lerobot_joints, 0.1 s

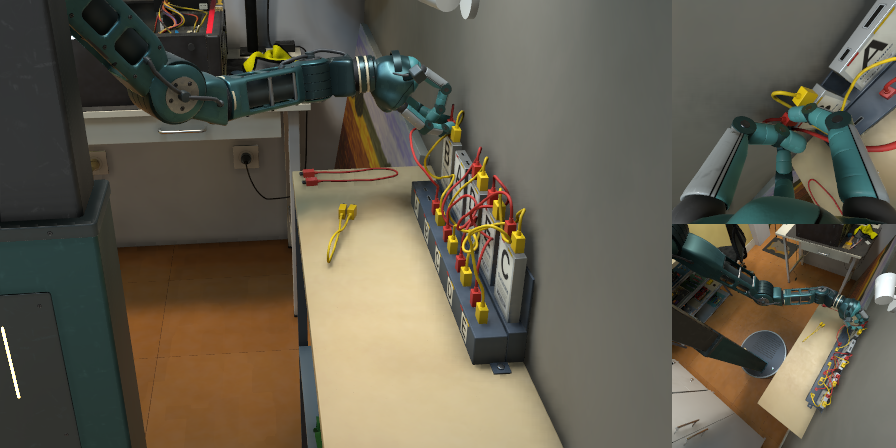R joints 57 30 58 -102 -35 -79, 320 -617 175, -3 -82 -58, 1 58 -82, 14, tips 0 16 118, 13 7 150, -12 7 150. Torso joints 719. Base. Camera -957 -283 688, 87 -10 -48, -11 -99 0
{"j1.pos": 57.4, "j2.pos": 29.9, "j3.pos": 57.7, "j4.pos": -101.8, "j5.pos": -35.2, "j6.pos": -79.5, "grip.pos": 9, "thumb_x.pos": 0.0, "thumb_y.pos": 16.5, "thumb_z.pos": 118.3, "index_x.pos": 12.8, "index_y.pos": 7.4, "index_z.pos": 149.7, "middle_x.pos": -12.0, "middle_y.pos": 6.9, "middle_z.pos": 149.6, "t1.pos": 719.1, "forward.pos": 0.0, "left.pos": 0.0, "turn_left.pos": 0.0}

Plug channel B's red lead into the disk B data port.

{"j1.pos": 57.4, "j2.pos": 29.9, "j3.pos": 57.7, "j4.pos": -102.0, "j5.pos": -35.2, "j6.pos": -79.3, "grip.pos": 20, "thumb_x.pos": 1.0, "thumb_y.pos": 16.4, "thumb_z.pos": 118.3, "index_x.pos": 23.8, "index_y.pos": 13.4, "index_z.pos": 147.7, "middle_x.pos": -22.6, "middle_y.pos": 12.7, "middle_z.pos": 147.6, "t1.pos": 719.2, "forward.pos": -0.1, "left.pos": 0.0, "turn_left.pos": 0.0}
